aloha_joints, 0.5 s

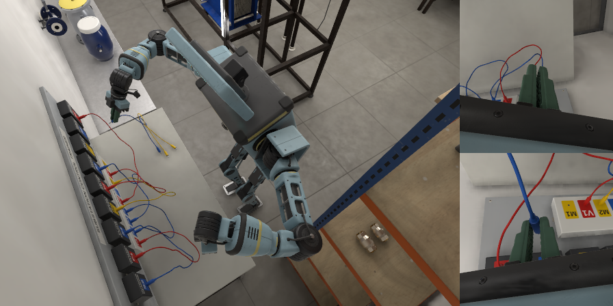R joints 110 71 -80 114 78 -70 29, 537 -344 1071, 53 14 -84, -27 96 -1, 12. L joints 126 70 -81 109 102 -107 17, 427 381 1140, 6 -3 -100, 42 91 0, 3. Torso joints 453. Base. Camera 452 580 2128, -24 -41 -88, -86 51 -1
[2.205, 1.224, -1.407, 1.899, 1.787, -1.867, 0.289, 0.03, 1.925, 1.239, -1.388, 1.983, 1.358, -1.219, 0.503, 0.10, 0.453, 0.000, 0.000, 0.000]

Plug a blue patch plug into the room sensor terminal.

[2.205, 1.225, -1.407, 1.899, 1.788, -1.866, 0.288, 0.06, 2.181, 1.128, -1.277, 1.827, 1.493, -1.406, 0.448, 0.00, 0.453, 0.000, 0.000, 0.000]
